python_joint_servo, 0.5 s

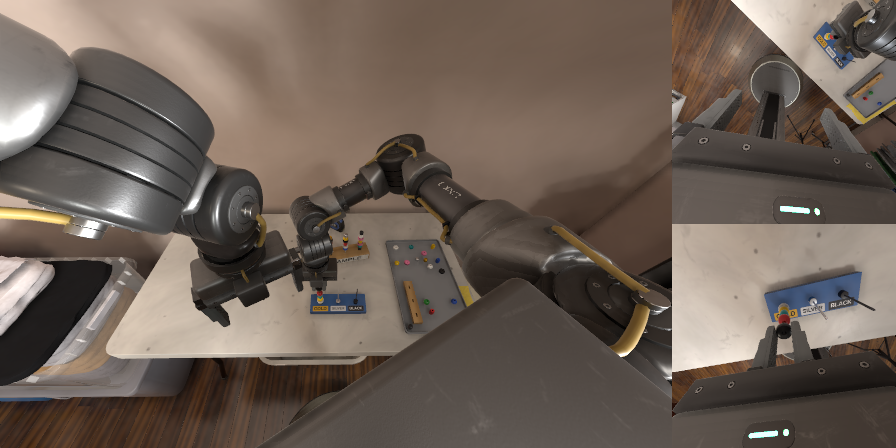R joints 82 21 -111 107 -69 -14 21, 442 -150 137, 0 0 -100, -45 -89 0, 20. L joints 144 -6 -114 126 -35 27 -136, 317 -10 430, 0 0 -100, 0 -100 0, 110. Torso joints 824. Base. Camera 120 -37 779, 60 -32 -73, -47 -88 0
right.servo_j([1.431, 0.364, -1.931, 1.861, -1.210, -0.240, 0.375])
right.gripper.move(0.020)
left.servo_j([2.508, -0.110, -1.990, 2.197, -0.604, 0.478, -2.365])
left.gripper.move(0.110)
torso.move(0.824)
base.move(0.000, 0.000, 0.000)

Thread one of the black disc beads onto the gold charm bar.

right.servo_j([1.395, 0.358, -1.943, 1.823, -1.186, -0.266, 0.343])
right.gripper.move(0.000)
